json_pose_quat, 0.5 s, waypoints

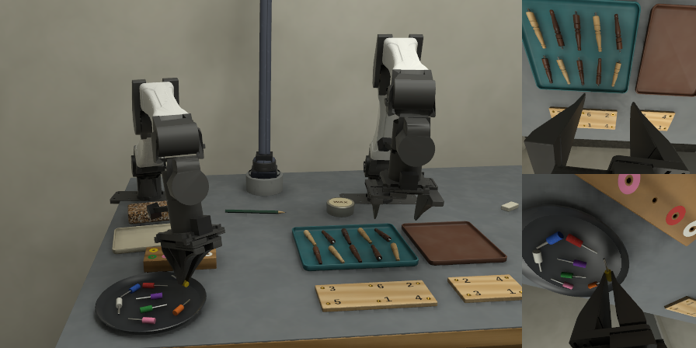R 536 -124 35, 21 15 -96, -73 68 -5, 9. L 398 271 104, -1 -2 -100, 2 100 -2, 75. Camera 1370 57 517, -94 -5 -33, -5 100 -1
{"right": {"position": [0.536, -0.124, 0.035], "rotation": [0.130, -0.397, 0.908, 0.028], "gripper": 0.009}, "left": {"position": [0.398, 0.271, 0.104], "rotation": [0.006, -0.012, -1.000, 0.008], "gripper": 0.075}}

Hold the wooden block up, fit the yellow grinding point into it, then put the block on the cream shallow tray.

{"right": {"position": [0.490, -0.146, 0.109], "rotation": [0.360, -0.363, 0.856, 0.075], "gripper": 0.000}, "left": {"position": [0.403, 0.127, 0.087], "rotation": [-0.062, -0.283, -0.955, 0.055]}}
